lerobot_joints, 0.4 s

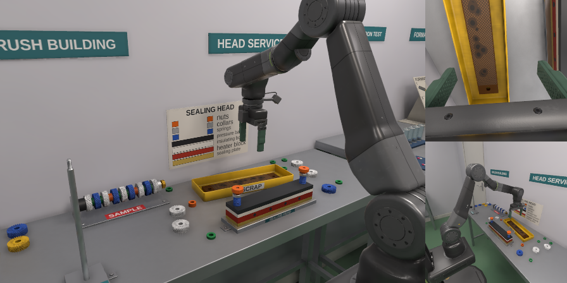R joints 1 38 70 0 71 98, 614 -75 955, 1 0 -100, -99 15 -1, 106. Torso joints 391. Base. Camera -174 582 1283, 80 -51 -30, -54 -84 0
{"j1.pos": 1.0, "j2.pos": 38.1, "j3.pos": 70.2, "j4.pos": 0.0, "j5.pos": 71.2, "j6.pos": 97.6, "grip.pos": 97, "t1.pos": 390.6, "forward.pos": 0.0, "left.pos": 0.0, "turn_left.pos": 0.0}

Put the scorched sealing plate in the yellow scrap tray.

{"j1.pos": 1.1, "j2.pos": 30.1, "j3.pos": 76.9, "j4.pos": 0.0, "j5.pos": 72.7, "j6.pos": 97.5, "grip.pos": 100, "t1.pos": 390.5, "forward.pos": 0.1, "left.pos": 0.0, "turn_left.pos": 0.0}
